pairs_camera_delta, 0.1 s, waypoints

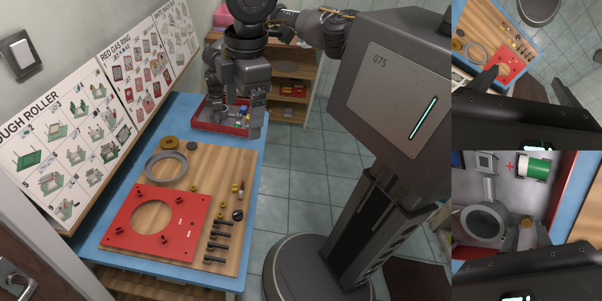R -42 -149 1211, 0 73 68, 12 68 -72, 33. L 31 -70 501, 0 73 69, 33 65 -69, 110. Base. Camera 779, 0 -73 -69

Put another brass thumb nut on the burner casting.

R: position x=-3 y=-11 z=-36 rotation rx=+0.2 ry=-7.0 rz=-6.5 | L: position x=+0 y=+0 z=+0 | base forward=+0 left=+0 turn_left=+0.1
